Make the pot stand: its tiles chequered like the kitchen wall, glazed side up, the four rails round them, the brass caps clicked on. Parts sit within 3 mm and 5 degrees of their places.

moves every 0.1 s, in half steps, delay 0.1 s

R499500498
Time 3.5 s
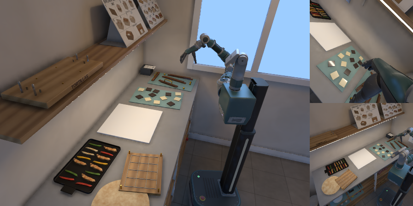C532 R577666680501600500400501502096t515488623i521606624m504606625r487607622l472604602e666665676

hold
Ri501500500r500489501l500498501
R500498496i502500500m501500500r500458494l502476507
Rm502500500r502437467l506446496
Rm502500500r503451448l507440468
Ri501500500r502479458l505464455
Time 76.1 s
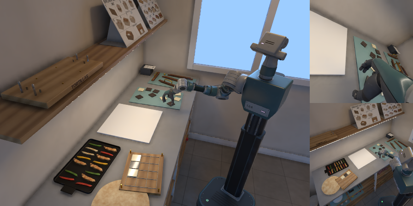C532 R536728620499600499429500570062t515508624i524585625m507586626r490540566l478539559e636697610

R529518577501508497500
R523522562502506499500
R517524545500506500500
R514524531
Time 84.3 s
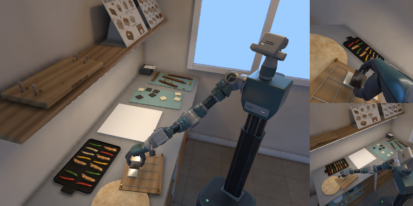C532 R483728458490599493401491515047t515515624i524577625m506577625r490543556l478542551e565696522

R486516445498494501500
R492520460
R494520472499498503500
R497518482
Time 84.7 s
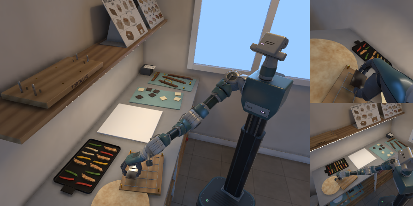C532 R479732446490599492401491511047t515515624i524577625m506577625r490543556l478542551e564688510

R501516491
R501510497
R503506501
R504502500
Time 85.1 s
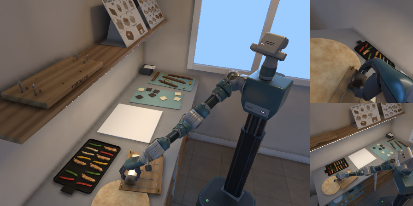C532 R478736443490599492401491511047t515515624i524577625m506577625r490543556l478542551e564685507

hold
hold
Rt500514498m501494498
hold
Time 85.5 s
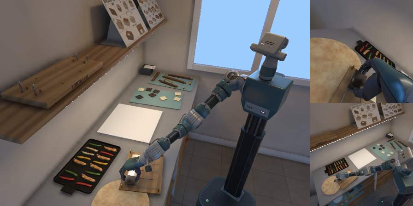C532 R478736443489599492401490511047t515515624i524577625m506577625r490543556l478542551e565685507

hold
hold
hold
R506498504
R507496506
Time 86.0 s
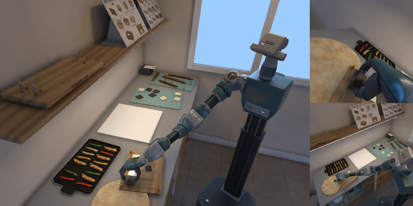C532 R478736443490599492401490511047t514515624i524577625m507578625r490543556l478542551e565685507

hold
hold
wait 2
Rt502513498
hold
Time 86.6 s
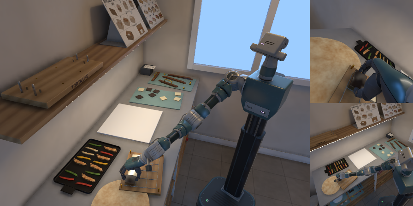C532 R478736444490599492401490511047t514515624i524577625m507578625r490543556l478542551e565686508

hold
R503508501497502499500
R503518501496504500500
R503518501
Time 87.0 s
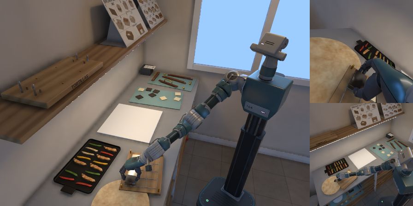C532 R478737444490599491401491511047t515515624i524577625m507577625r490543556l478542551e565686507

R504510500
R507502502
R511498507
R512498508
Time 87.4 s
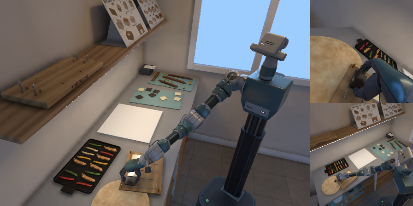C532 R478740444490599490401491513047t515515624i524577625m507578625r490543556l478542551e565686507

R510498509
hold
R508498504
hold
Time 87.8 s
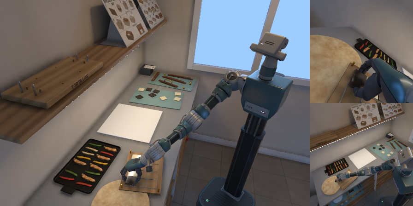C532 R479740445489599490401491512047t516516624i524578625m507578625r490543556l478542551e566689509

hold
Rt501509499i499493499m499494499
Rt500503500i500498500m500498500
R507500502t500499500i500501500m500501500
Rt500499500i500501500m500501500
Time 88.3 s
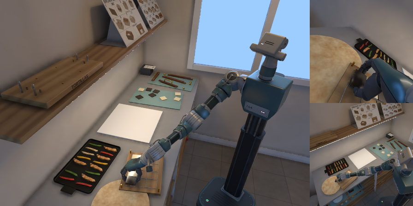C532 R479740445489599490401491512048t516516624i524579625m507579625r490543556l478542551e566689509

Rt500498500i500501500m500501500
Rt500497500i500501500m500501500
Rt500493500i499504500m500505500r500499501l500499501
Ri499505500m499505500r500497503
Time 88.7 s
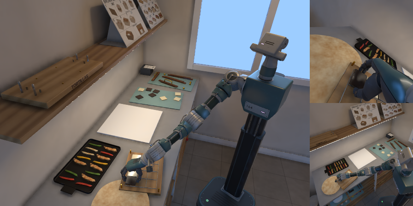C532 R479740445490599490401491512052t516514624i524581625m507582625r490543556l478542551e566689509

Ri500503500m499503500r500498506l501498505
Ri500501500m499500500l501499503
Rt499500500l501499505
Rr500500502l500499504
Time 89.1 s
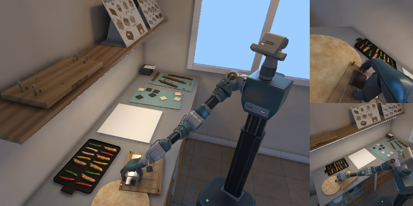C532 R479740445490599490401491513063t516508624i524586625m506586625r490540561l478540555e566689509

Rr500500502
Rr500500502
Rr500500502l501500501
R503496501r500500502
R504486505
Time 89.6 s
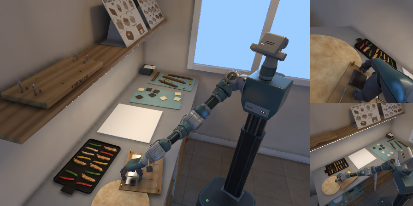C532 R479740445490599490401491513062t515508624i524586625m506586625r490540564l478539559e566689509

R504472511
R505458526500502500500e489508528
R507452542
R510458567500504500500
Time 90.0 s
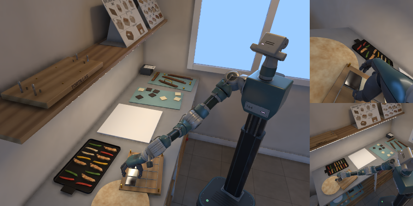C532 R480734448490599490401491513062t515508624i524586625m506586625r490540566l479539559e565690513

R514468589501508497500
R515480603501508497500
R514490608501508497500
R513498610501510497500
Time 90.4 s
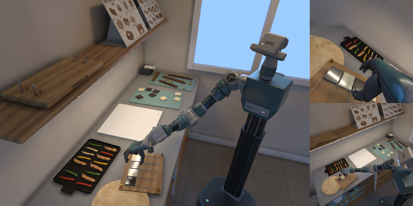C532 R482728468490599491402492518062t515508624i524586625m506586625r490540566l479539559e564698528

R514498608502510499500
R514500608502510499500e509514586
R515500610501510497500
R513500610503510497500
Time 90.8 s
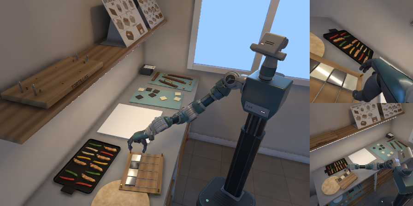C532 R484728491490599492404492525062t515508624i524586625m506586625r490540566l479539559e567703547

R514500608503510497500
R514500608501510497500
R515498610502510499500
R515498610502510499500
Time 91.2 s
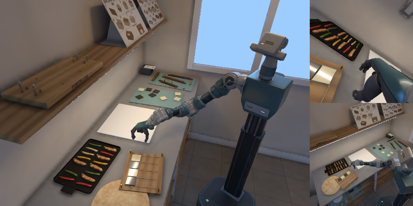C532 R487728514491599494405494532062t515508624i524586625m506586625r490540566l479539559e571704565

R515500610501510497500
R513500610501510497500e529488572
R513500608501512497500e530486568
R514498608501512497500
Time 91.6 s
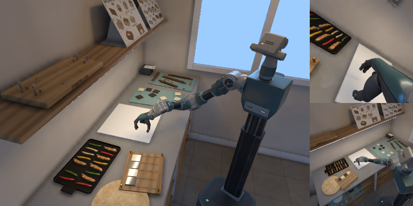C532 R489728538492600495408495539062t515508624i524586625m506586625r490540566l479539559e577703581

R514498608503512497500
R515498610504510499500
R515500610502510499500
R517500609501512497500
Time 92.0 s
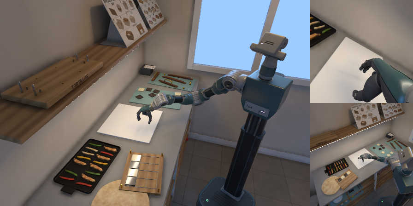C532 R491728561493600497411495546062t515508624i524586625m506586625r490540566l479539559e585701593

R515500610501512497500
R514500608502510499500e534488534
R514500608502510499500e531486531
R514498608501512497500e527488526
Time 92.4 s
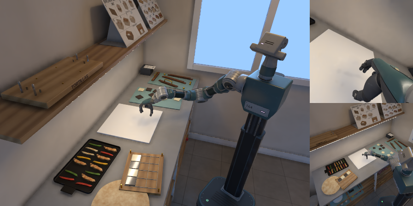C532 R494728582494600497415497552062t515508624i524586625m506586625r490540566l479539559e594700601

R515500610501512497500e523488521
R514500608502510499500e520488520
R514500608502510499500e516486520
R514498608501510497500
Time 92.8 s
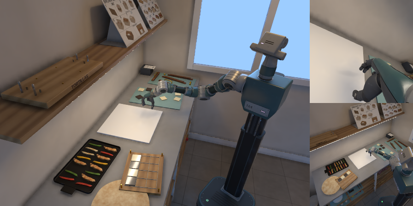C532 R496728608496600498420498559062t515508624i524586625m506586625r490540566l479539559e600697606

R514498606501510497500
R514500606504510499500
R514500606502510499500
R514498608502510499500
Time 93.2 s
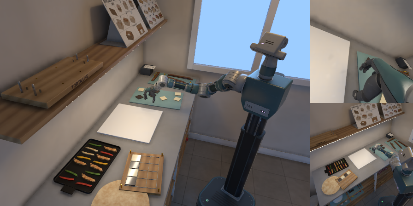C532 R499728632497600499424499565062t515508624i524586625m506586625r490540566l479539559e602694610

R514498608501510497500
R514502606501510497500
R513504604502510499500
R514508595502508499500
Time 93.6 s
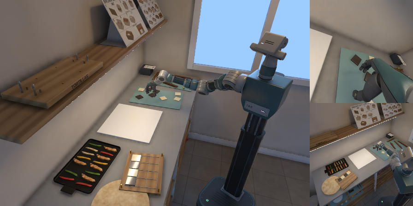C532 R501728655499600499429500570062t515508624i524586625m506586625r490540566l479539559e600689613

R512512585502506499500
R509520569502506499500
R508524555502506499500
R506524538
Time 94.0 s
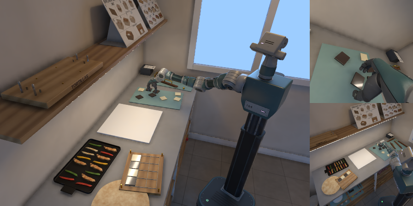C532 R503732673500600499432501574062t515508624i524586625m506586625r490540566l479539559e594683615

R505522524502502499500
R505518513
R504514505503502501500
R502512499
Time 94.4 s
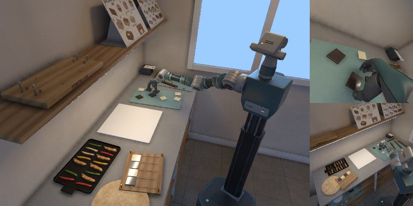C532 R504736679500600499433501574062t515508624i524586625m506586625r490540566l479539559e590681614

R503508497
R500502496
R500500496
hold
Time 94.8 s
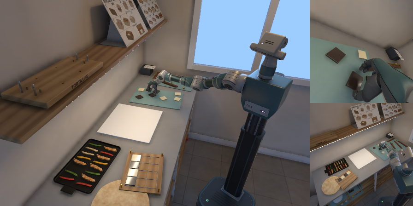C532 R504738679500600500434500575062t515508624i524586625m506586625r490540566l479539559e589681613

R502498495
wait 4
R502498495
R502498493
R503498490
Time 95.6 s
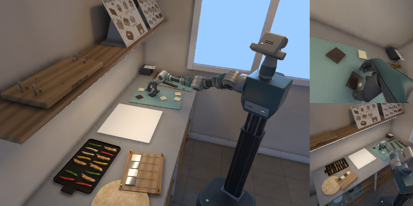C532 R504738679500600500434500575062t515508624i524586625m506586625r490540566l479539559e589681613

hold
R502498495
hold
hold
R502506495
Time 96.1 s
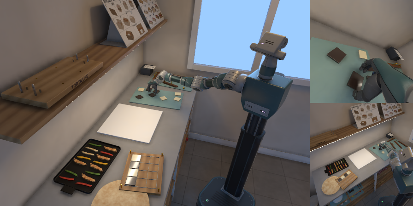C532 R504738678500600500434500575062t515508624i524586625m506586625r490540566l479539559e590682613

R502512495
R503518497
R501516497500498500500
R502514495
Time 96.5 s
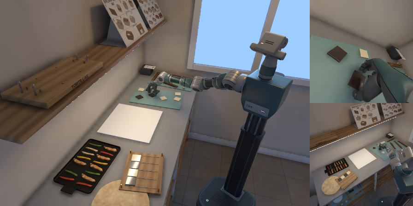C532 R504741679500600500434500575062t515508624i524586625m506586625r490540566l479539559e589682613

R502506495
hold
hold
hold
hold
